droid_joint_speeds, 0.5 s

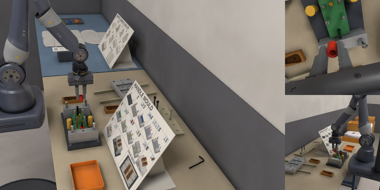R joints 3 21 121 0 38 87, 344 -15 146, 0 0 -100, -100 0 0, 20. Torso joints 595. Base. Camera 159 -1294 899, 32 81 -49, 94 -32 7

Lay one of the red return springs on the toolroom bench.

[-0.02, 0.38, -0.54, 0.00, 0.16, 0.02, 1.00, 0.000, 0.000, 0.000, 0.000]
